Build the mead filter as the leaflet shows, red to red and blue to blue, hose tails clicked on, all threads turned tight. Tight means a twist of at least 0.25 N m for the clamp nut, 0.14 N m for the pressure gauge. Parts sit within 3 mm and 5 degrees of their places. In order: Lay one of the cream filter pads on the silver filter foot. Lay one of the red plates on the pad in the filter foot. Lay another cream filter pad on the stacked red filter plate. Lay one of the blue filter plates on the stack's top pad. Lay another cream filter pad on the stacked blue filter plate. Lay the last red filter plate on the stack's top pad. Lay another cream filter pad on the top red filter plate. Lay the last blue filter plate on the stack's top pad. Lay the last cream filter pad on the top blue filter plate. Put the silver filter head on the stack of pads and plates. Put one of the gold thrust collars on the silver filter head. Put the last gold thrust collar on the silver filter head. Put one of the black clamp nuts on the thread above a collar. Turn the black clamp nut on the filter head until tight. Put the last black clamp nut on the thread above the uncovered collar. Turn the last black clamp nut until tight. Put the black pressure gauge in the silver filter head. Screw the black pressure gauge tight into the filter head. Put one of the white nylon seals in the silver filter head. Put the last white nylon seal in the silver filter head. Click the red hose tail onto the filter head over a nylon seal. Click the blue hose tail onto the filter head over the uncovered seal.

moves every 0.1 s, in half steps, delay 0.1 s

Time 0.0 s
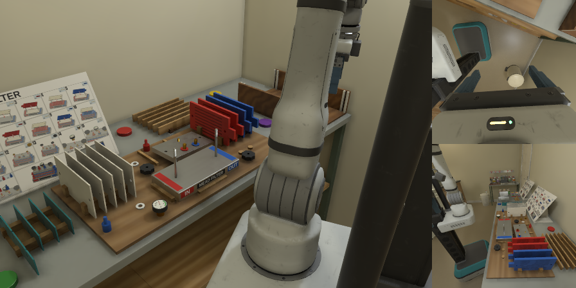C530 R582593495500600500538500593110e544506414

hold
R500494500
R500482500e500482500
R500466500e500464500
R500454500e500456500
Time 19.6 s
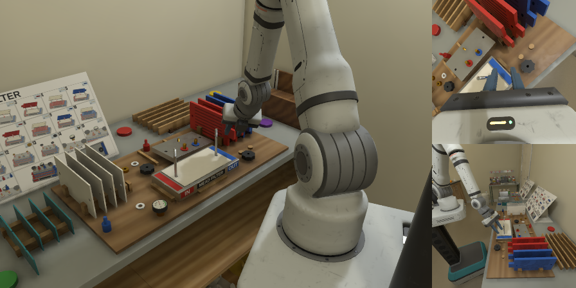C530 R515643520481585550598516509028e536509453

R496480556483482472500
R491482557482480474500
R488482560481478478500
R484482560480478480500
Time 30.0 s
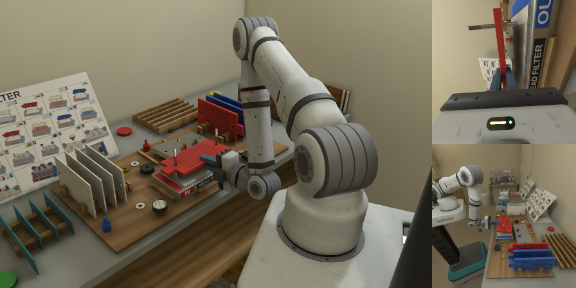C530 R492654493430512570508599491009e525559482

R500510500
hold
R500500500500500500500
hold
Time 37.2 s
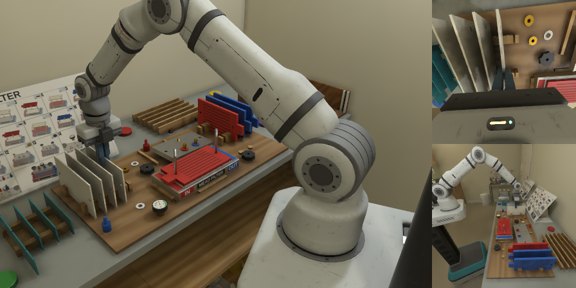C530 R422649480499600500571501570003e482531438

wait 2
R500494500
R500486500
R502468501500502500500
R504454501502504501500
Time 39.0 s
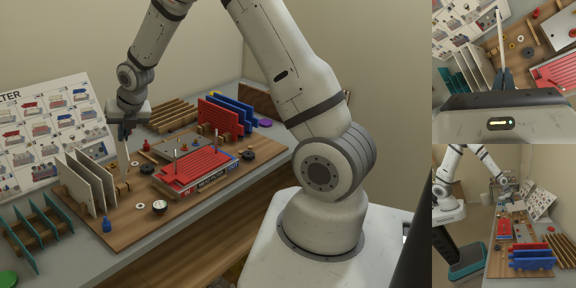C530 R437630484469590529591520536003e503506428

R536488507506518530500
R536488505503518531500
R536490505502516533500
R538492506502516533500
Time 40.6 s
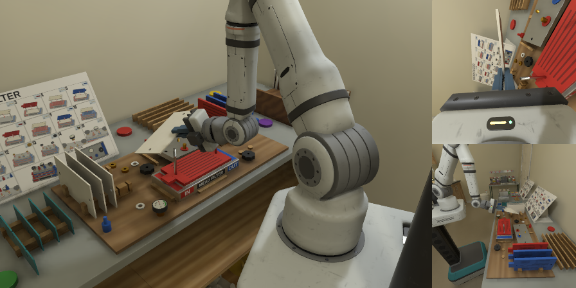C530 R474628490425533558540592500003e519515453

R554512510500516534500
R556514511501516532500
R552516509502514529500
R544516508503512525500
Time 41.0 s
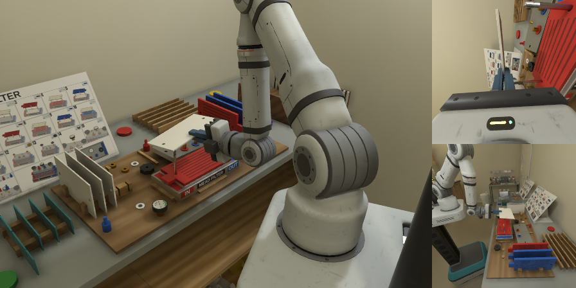C530 R486630492426514566515599496003e524530468

R528516504503508516500
R514516503502504507500
R504510501
R500506500
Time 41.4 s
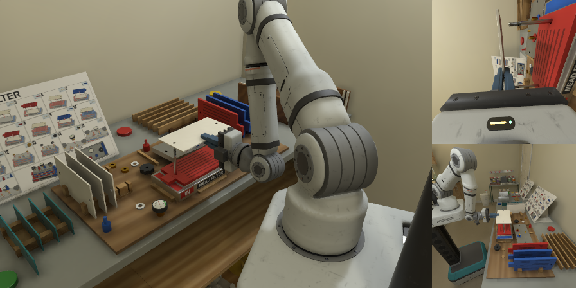C530 R493634493430504571503600497003e527542476

hold
hold
hold
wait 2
R500502500499500502500
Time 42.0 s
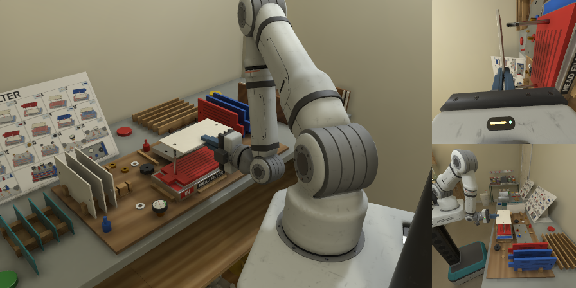C530 R493635493430504571503600498003e527543477

R499504502
R499508502
R500514500498502499500
R500514500
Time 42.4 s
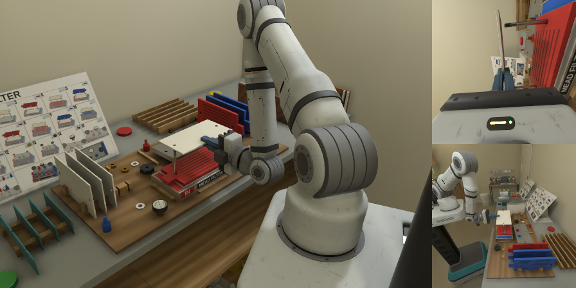C530 R493636493430504571502600497003e527544477

R497512501
R500508500
R500506500
hold
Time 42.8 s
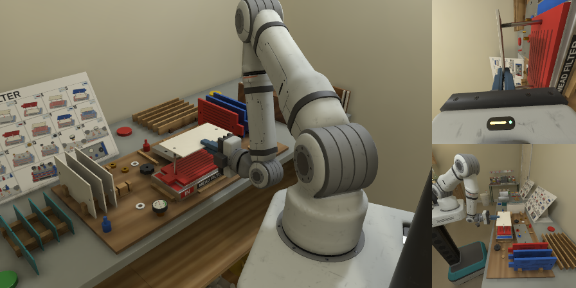C530 R493638493430504572502600496003e526547478

hold
hold
R500504500
R500512500498500499500
R500530500497500497500
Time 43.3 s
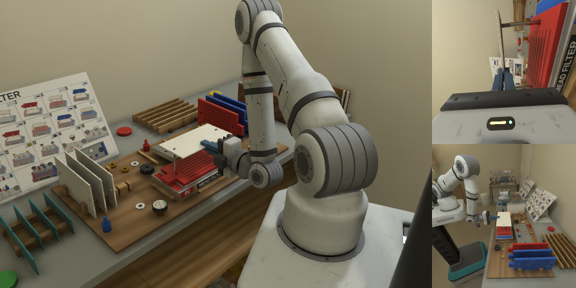C530 R492639493430504572502600496003e525548479

R500546500496500494500
R500554500494500493500
R500554500492500493500
R498544499494500493500
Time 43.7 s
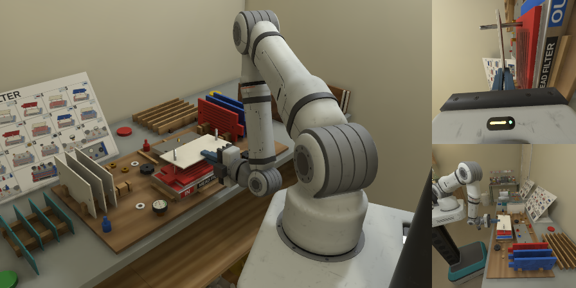C530 R492649493430510571506600492003e525554481

R498532499495500496500
R500518500497500497500
R500510500
R500504500498500499500
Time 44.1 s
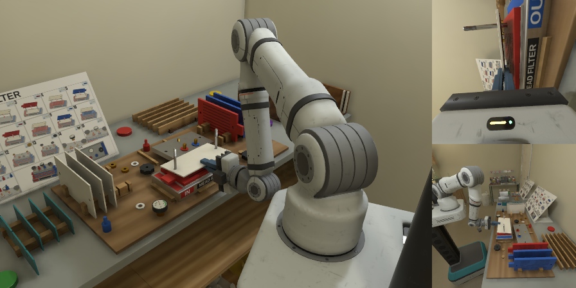C530 R492655493431514571510599489003e524559482

hold
hold
R500498500500500500510
R500498500500500500508
hold
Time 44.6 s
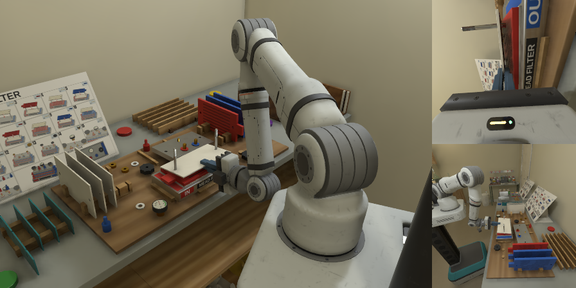C530 R492656493431515571510599489003e524559482

hold
hold
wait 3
R503500497
R507500492
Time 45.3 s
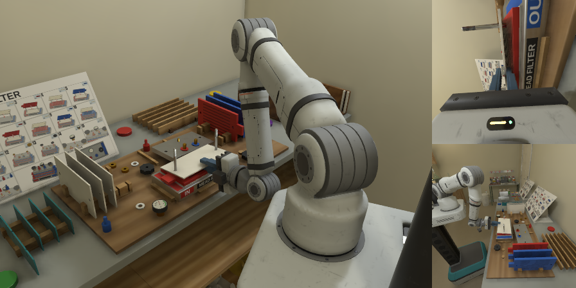C530 R492656493431515571510599489011e524559482

R517500483
R526500476501500498500
R531498482499500491500
R530496494498500482503
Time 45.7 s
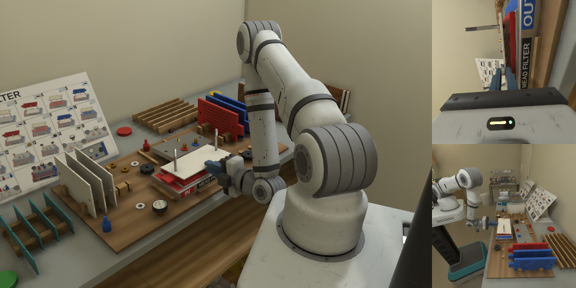C530 R497656489431516571511599489011e527561483

R526492505497500473500
R522492515496498466504
R521492523495498462500
R522490526495498462500
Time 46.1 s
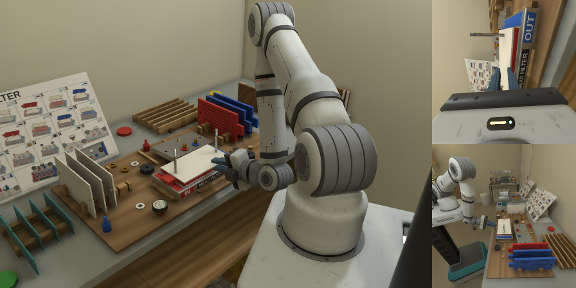C530 R502654491436532570532594486015e534550481

R521490525495496462500
R520490527495496462503
R519490529495496462500
R518490531495494462500
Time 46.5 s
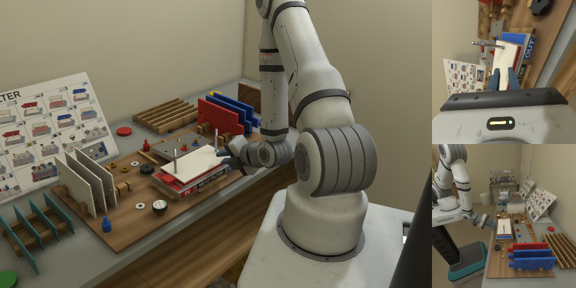C530 R507652497446551567557581484018e536532473

R520488533495492462500
R521486534495492462504
R520486538493494463500
R519486539493492463500
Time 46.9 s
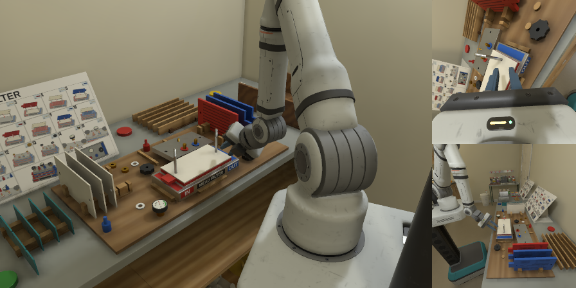C530 R511650504459567562578561486022e536518463

R518486543492490465500
R519484546490490464505
R518484549488490463500
R516482553487488465500
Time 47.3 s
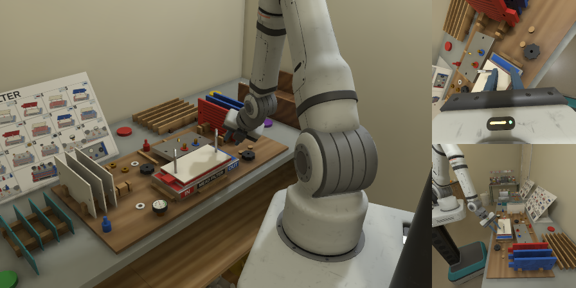C530 R515646514474580554592537489027e536511455

R514482559486486469500
R515482561486484469500
R513482563483482470500
R507482565482480474500
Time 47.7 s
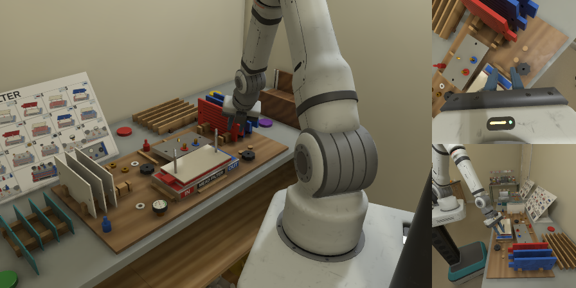C530 R518643526489590543599514497027e536510454

R509482567481476478500
R507484567482474480500
R503486565481472482500
R500488566482470485500
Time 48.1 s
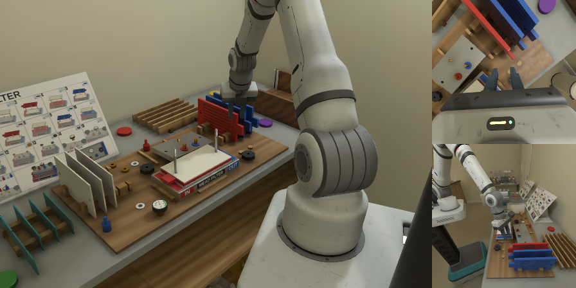C530 R519639541497596529599498515027e535515459

R499488566483470487500
R497490563483470489500
R494492562483468494500
R492494561484466496500
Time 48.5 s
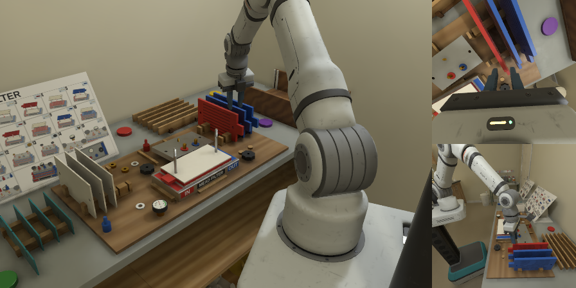C530 R518637555501599515592493538027e534525468

R493494559484466496500
R491496557485466499500
R492500550487468499500
R495504541491472501500
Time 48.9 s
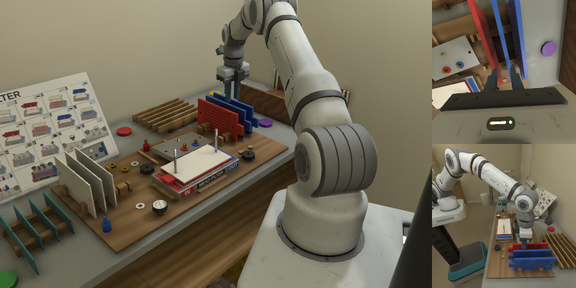C530 R516636567500600503579498561027e534542478

R495510526495482502500
R497516514497492501500
R498512506
R499508502
